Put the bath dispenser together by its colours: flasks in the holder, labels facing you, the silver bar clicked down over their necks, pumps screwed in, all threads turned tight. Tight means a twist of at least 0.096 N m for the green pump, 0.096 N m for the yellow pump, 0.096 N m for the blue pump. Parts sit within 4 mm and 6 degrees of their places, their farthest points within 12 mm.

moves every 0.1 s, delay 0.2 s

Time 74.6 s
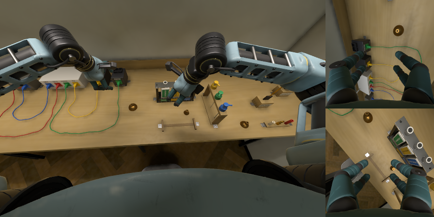C558 R514590321477595521555495583048t519468631i519532631m481532631r481469631e602549294 L436588344498591543506543410066t519541631i519458631m481458631r481541631e381547268

R550506516489537500500
R549507516489537500500
R549507516490537499500e514499484
R549508517490537498500e511499487
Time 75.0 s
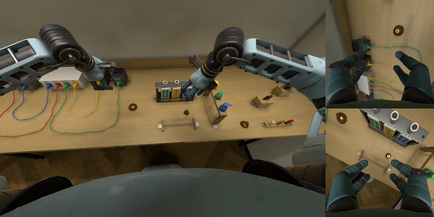C558 R531592327483597515585507553048t519468631i519532631m481532631r481469631e610550286 L436588344498591542506543410066t519541631i519458631m481458631r481541631e381547268

R550508517491538498500e510499487
R550509517492538497500e508500489
R550510517493538497500
R550511516493537496500
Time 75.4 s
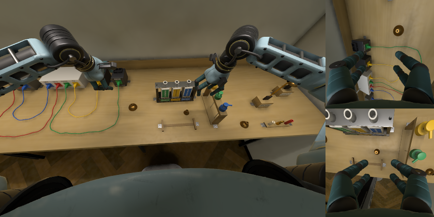C558 R550595334489599509599510506048t519468631i519532631m481532631r481469631e615550281 L436588344498591542506543410066t519541631i519458631m481458631r481541631e381547268

R547513515494536496500
R543513514495534496500
R532513510496528496500
R521511506497520496500
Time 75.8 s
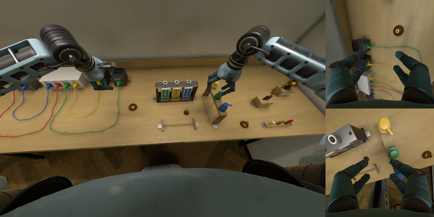C558 R566599340495600503593506463048t519468631i519532631m481532631r481469631e616551278 L436588344498590543506543410066t519541631i519458631m481458631r481541631e381547268

R510507503499512497500
hold
hold
R499500499500500500500
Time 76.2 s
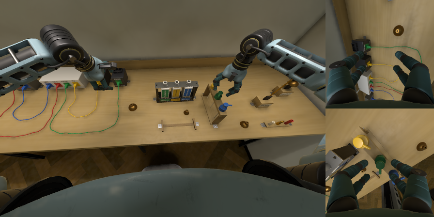C558 R575603342499600500580501440048t519468631i519532631m481532631r481469631e616552278 L436588344498591542506543410066t519541631i519458631m481458631r481541631e381547268

hold
hold
R499503499500499500500t500505500i500495500m500495500r500504500
R499507498500498500500
R499513498t500505500m500495500r500504500
